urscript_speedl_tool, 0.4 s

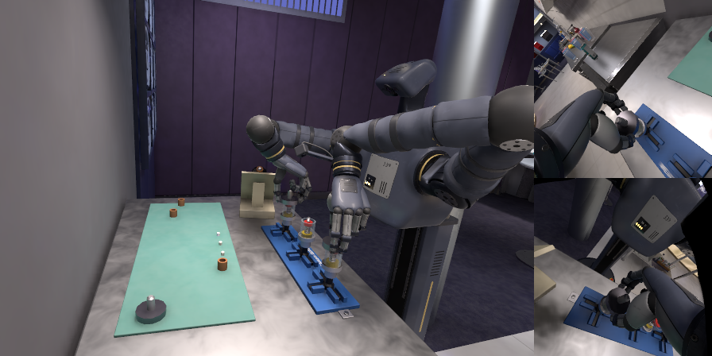R 89 295 854, 0 100 0, 98 0 21, 46, tips 15 15 125, 24 77 126, 6 75 126, -10 40 65, -21 39 58. L 167 294 599, -1 100 0, 6 0 100, 45, tips 15 -17 124, 24 -76 125, 6 -76 125, -10 -40 65, -21 -39 58. Base. Camera 1281, 2 27 96, 100 -8 0

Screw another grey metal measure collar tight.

speedl(in_tool([0.000, -0.001, -0.001, 0.02, -0.01, 1.51]), a=5) # right
rq_move(177) # right
set_thumb([0.002, 0.033, -0.016]) # right
set_index([-0.004, -0.023, -0.008]) # right
set_middle([-0.002, -0.023, -0.011]) # right
set_ring([0.000, 0.000, -0.006]) # right
set_little([0.001, 0.003, -0.006]) # right
speedl(in_tool([0.002, 0.000, 0.001, -0.01, -0.01, 1.59]), a=5) # left
rq_move(178) # left
set_thumb([0.001, -0.017, -0.008]) # left
set_index([-0.001, 0.013, -0.003]) # left
set_middle([0.000, 0.012, -0.003]) # left
set_ring([0.000, 0.000, -0.004]) # left
set_little([0.000, -0.001, -0.004]) # left
set_base([0.000, 0.000, 0.000])
